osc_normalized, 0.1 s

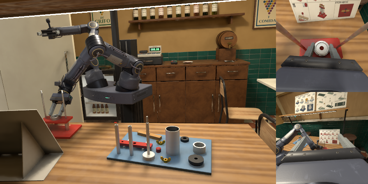R 272 -356 559, 70 71 -7, 71 -71 -3, 110. L 534 -6 112, 69 21 -69, 30 -95 0, 50. Base. Camera 1171 990 491, -80 -55 -25, -55 83 -5

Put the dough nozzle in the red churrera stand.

[-0.005, 0.000, 0.001, 0.000, 0.000, 0.000, -1.00, -0.004, -0.002, -0.012, -0.006, 0.004, 0.001, 0.28, 0.000, 0.000, 0.000]
